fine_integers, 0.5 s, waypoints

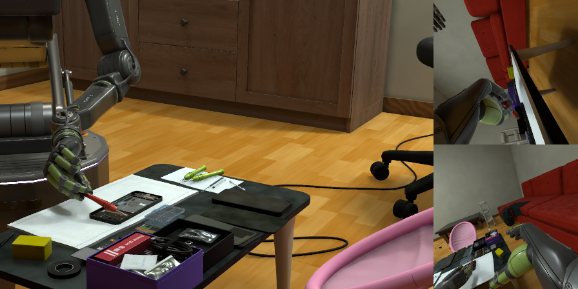R 579 -169 519, 6 86 -50, 97 6 22, 96, tips 15 -12 123, 21 106 124, 4 106 125, -13 107 122, -28 104 102. L 584 150 318, 74 54 -41, -64 74 -19, 1, tips 15 -39 124, 24 -56 126, 6 -54 125, -10 -41 57, -21 -39 52. Camera 1878 70 796, -93 25 -28, 25 97 2
57930,-16913,51913,-14690,-17809,-10847,9600,1494,-1201,12307,2112,10564,12424,394,10632,12533,-1255,10667,12163,-2815,10435,10223,58357,14961,31812,-8097,18273,2697,91,1485,-3947,12395,2425,-5634,12571,577,-5442,12491,-952,-4081,5721,-2101,-3934,5222

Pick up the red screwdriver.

57942,-16925,51899,-14693,-17816,-10847,9600,1492,-1200,12307,2112,10562,12425,393,10631,12533,-1256,10666,12164,-2816,10434,10224,60487,13029,34911,-11061,18378,6467,0,1596,-5009,12029,2225,-4923,12361,545,-5062,12258,-1039,-4149,5665,-2094,-4017,5161
